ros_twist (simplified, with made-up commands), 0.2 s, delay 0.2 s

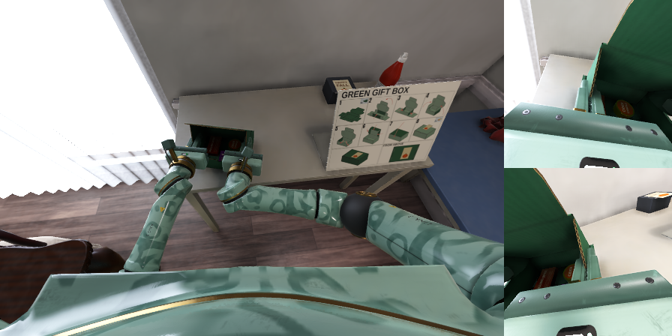R 533 4 89, 97 -16 -20, -16 -99 0, 2. L 557 170 88, 97 -13 -20, -13 -99 1, 2. Base. Camera 149 -1 583, 50 -1 -87, -2 -100 0

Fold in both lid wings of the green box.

right_twist: {linear: {x: 0.000, y: 0.000, z: 0.000}, angular: {x: 0.00, y: 0.00, z: 0.00}}
right_gripper: {position: 0.000}
left_twist: {linear: {x: 0.000, y: 0.002, z: 0.001}, angular: {x: 0.00, y: 0.00, z: 0.00}}
left_gripper: {position: 0.025}
cmd_vel: {linear: {x: 0.000, y: 0.000}, angular: {z: 0.00}}
